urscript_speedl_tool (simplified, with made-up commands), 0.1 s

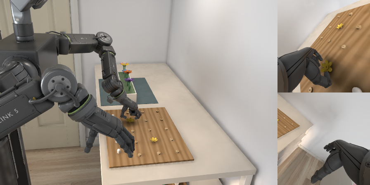R -56 375 481, 0 100 0, 100 0 8, 81, tips 13 -10 103, 18 89 104, 3 90 105, -11 90 102, -24 88 86. L -15 639 1055, 0 100 1, -100 0 7, 24, tips 13 -14 90, 13 -65 91, 5 -36 62, -8 -34 55, -18 -33 50. Base. Camera 661, 2 42 91, 100 -4 0

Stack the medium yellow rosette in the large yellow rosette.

right: speedl(in_tool([0.000, 0.000, 0.000, 0.00, 0.00, 0.00]), a=5)
right: rq_move(0)
right: set_thumb([0.000, 0.000, 0.000])
right: set_index([0.000, 0.000, 0.000])
right: set_middle([0.000, 0.000, 0.000])
right: set_ring([0.000, 0.000, 0.000])
right: set_little([0.000, 0.000, 0.000])
left: speedl(in_tool([0.007, 0.001, 0.011, 0.00, 0.00, 0.00]), a=5)
left: rq_move(176)
left: set_thumb([0.000, 0.000, 0.000])
left: set_index([0.000, 0.000, 0.000])
left: set_middle([0.000, 0.000, 0.000])
left: set_ring([0.000, 0.000, 0.000])
left: set_little([0.000, 0.000, 0.000])
set_base([0.000, 0.000, 0.00])
